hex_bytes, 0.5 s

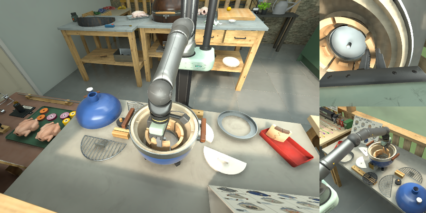R -20 496 329, -4 99 -14, -26 -14 -95, 13. Base. Camera 644, -3 68 73, 100 4 0

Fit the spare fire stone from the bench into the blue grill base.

7FE7D792884B7F67FCFFC800800800
